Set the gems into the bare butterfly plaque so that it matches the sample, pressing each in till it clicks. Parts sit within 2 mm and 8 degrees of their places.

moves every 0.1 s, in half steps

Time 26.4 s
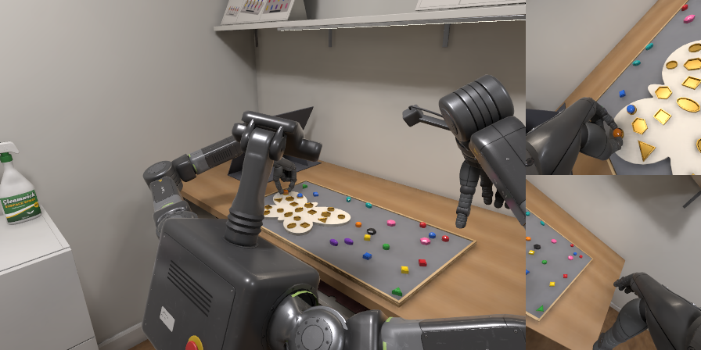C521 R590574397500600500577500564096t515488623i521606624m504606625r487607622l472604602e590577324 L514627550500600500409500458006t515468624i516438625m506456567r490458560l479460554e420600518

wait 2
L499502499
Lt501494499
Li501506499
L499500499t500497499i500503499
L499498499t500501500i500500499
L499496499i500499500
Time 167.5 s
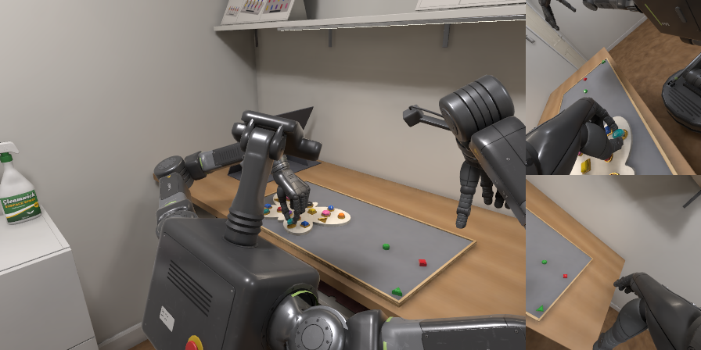C521 R590574397500600500577500564096t515488623i521606624m504606625r487607622l472604602e590577324 L515624493500600500433500574005t515468625i516441626m507456568r490458560l478460555e428597520

L501514496
L500510497i500505498
L499508499
L497508500
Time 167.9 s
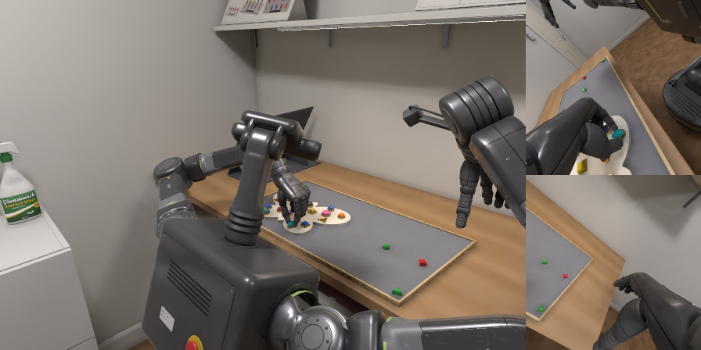C521 R590574397500600500577500564096t515488623i521606624m504606625r487607622l472604602e590577324 L516627493500600500432501573005t515468625i516442625m507456568r490458560l479460555e428598520

hold
Lt502494498
Lt502493498
Li501505499m500500499r499500499l500499499
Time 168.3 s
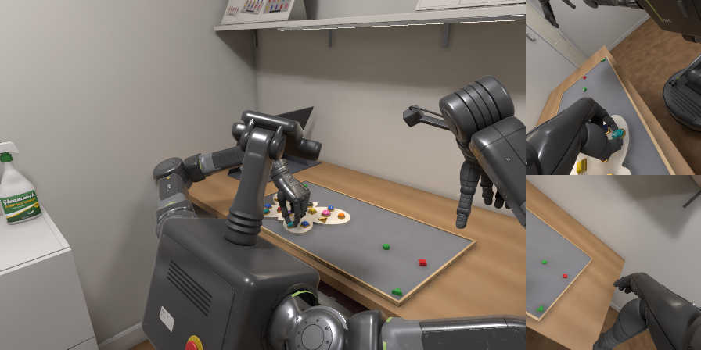C521 R590574397500600500577500564096t515488623i521606624m504606625r487607622l472604602e590577324 L516627493501600500432501573005t515468624i516441625m507456568r490458560l479460555e427598520

Lt502493498i501506498m500500498
L499502499t501496499i501503499m500500499r500500499
L499500499t500501500i500500499m500500501r501500501l500501501
L499496499t500501500i500499500
L499494499t500502500i499498500
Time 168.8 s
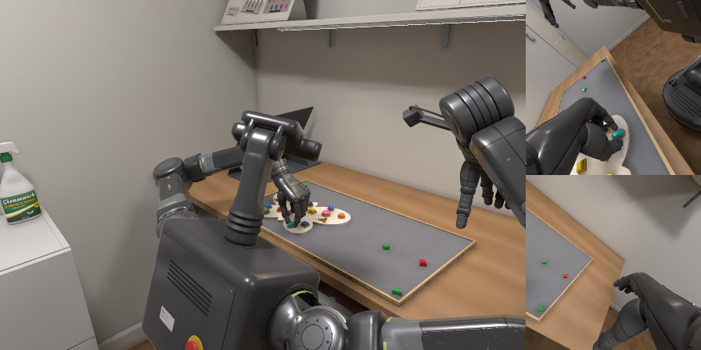C521 R590574397500600500577500564096t515488623i521606624m504606625r487607622l472604602e590577324 L516627493500600500432501573006t515469624i516440625m507456568r491458560l478460555e427598520

L499490499t500502500i499498500
L499482499t500503500i499497500
L493478504t500504500i499494500m500500502r499500502l501500502
L483478515l500500502
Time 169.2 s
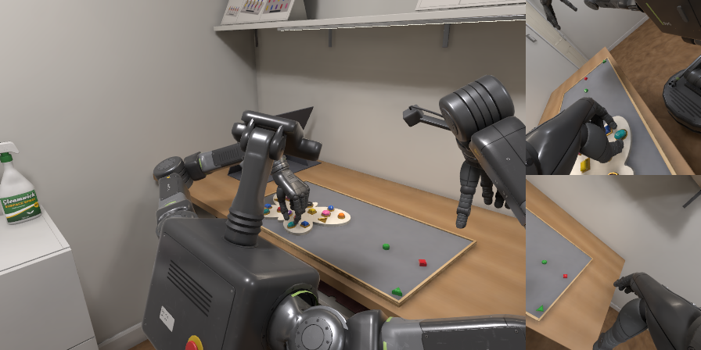C521 R590574397500600500577500564096t515488623i521606624m504606625r487607622l472604602e590577324 L515624493500600500432501573013t515473624i515435625m507456569r490459562l479460556e428598520

L475486520i500497500m500500502l500501502
L478494518m499500502r500500502l500500502e483498495
L486504512i500499500m499500502r500500502e487498496
L493510504m500500502l500500502
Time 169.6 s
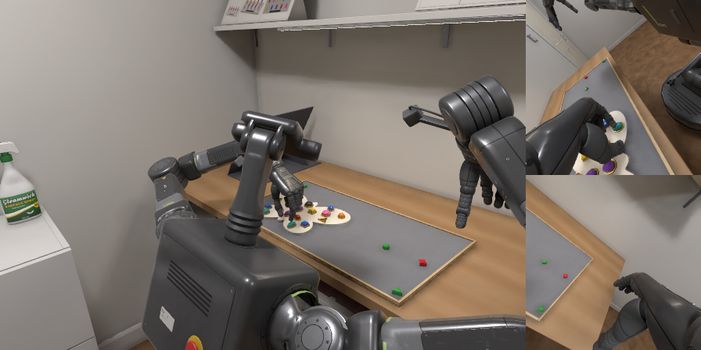C521 R590574397500600500577500564096t515488623i521606624m504606625r487607622l472604602e590577324 L511623497500600500432501574015t515474624i515433625m506456572r490459564l478461559e424598519

L497510500m500500502r500501501
L499506499r500501501
Lr500501501
Lm500501501l501500500
Li500499501
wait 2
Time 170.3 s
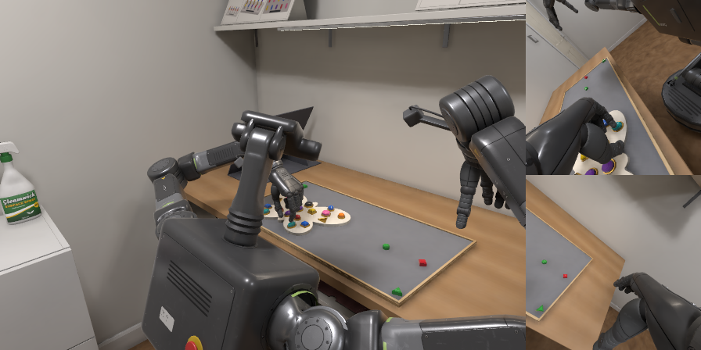C521 R590574397500600500577500564096t515488623i521606624m504606625r487607622l472604602e590577324 L511624497501600499432501573014t515474624i515433625m506457574r490460566l479461560e423598519

L499502499
L499498499
L497490500
L499474499
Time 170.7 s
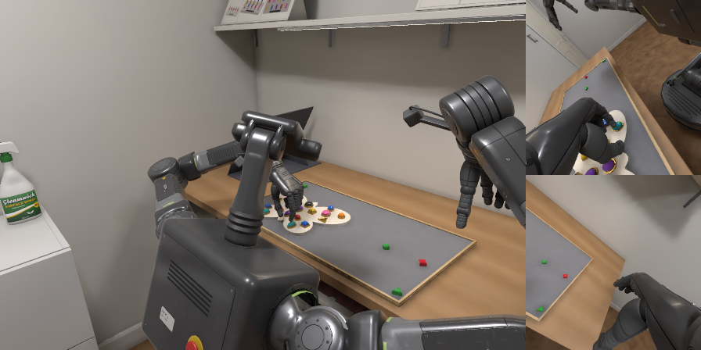C521 R590574397500600500577500564096t515488623i521606624m504606625r487607622l472604602e590577324 L511623497500600499432501574015t515474624i515432626m506457574r490460566l479461560e424598519

L499456499
L497444497
L499444499
L499462499
